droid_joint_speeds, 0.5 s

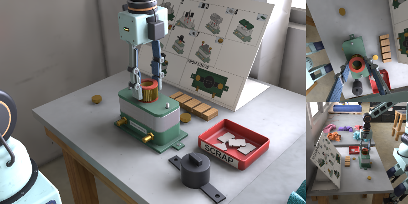R joints -16 7 -16 118 2 55 -91, 410 4 132, -1 0 -100, 100 0 -1, 51. Torso joints 280. Camera -55 -538 513, 57 64 -51, 73 -68 -5

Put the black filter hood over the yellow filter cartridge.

[0.00, -0.02, 0.00, -0.01, -0.01, 0.03, 0.01, 0.52, 0.000]
